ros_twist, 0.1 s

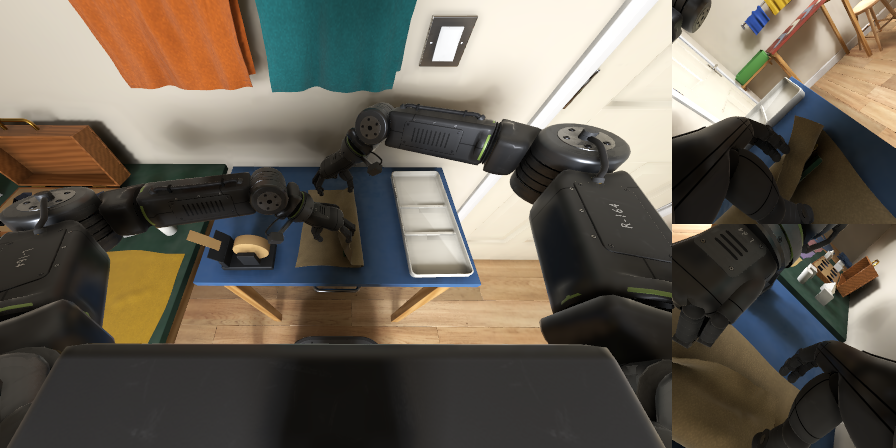R 510 2 883, 0 -9 -100, 0 100 -9, 62, tips 13 2 104, 20 77 105, 6 77 105, -8 34 55, -17 33 50. L 383 6 854, 0 -14 -99, 1 99 -14, 55, tips 13 -5 104, 20 -73 105, 5 -73 105, -8 -34 54, -18 -33 49. Base. Head 0 58. Camera 123 0 1337, 53 0 -85, 0 -100 0

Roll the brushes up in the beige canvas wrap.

right_twist: {linear: {x: 0.000, y: 0.000, z: 0.000}, angular: {x: 0.00, y: 0.00, z: 0.00}}
right_gripper: {position: 0.063}
right_thumb: {thumb_x: 0.000, thumb_y: 0.000, thumb_z: 0.000}
right_index: {index_x: 0.000, index_y: 0.000, index_z: 0.000}
right_middle: {middle_x: 0.000, middle_y: 0.000, middle_z: 0.000}
right_ring: {ring_x: 0.000, ring_y: 0.000, ring_z: 0.000}
right_little: {little_x: 0.000, little_y: 0.000, little_z: 0.000}
left_twist: {linear: {x: -0.004, y: 0.039, z: 0.061}, angular: {x: 0.24, y: 0.01, z: 0.00}}
left_gripper: {position: 0.055}
left_thumb: {thumb_x: 0.000, thumb_y: 0.000, thumb_z: 0.000}
left_index: {index_x: 0.000, index_y: 0.000, index_z: 0.000}
left_middle: {middle_x: 0.000, middle_y: 0.000, middle_z: 0.000}
left_ring: {ring_x: 0.000, ring_y: 0.000, ring_z: 0.000}
left_little: {little_x: 0.000, little_y: 0.000, little_z: 0.000}
cmd_vel: {linear: {x: 0.000, y: 0.000}, angular: {z: 0.00}}
head: {pan: 0.00, tilt: 0.00}
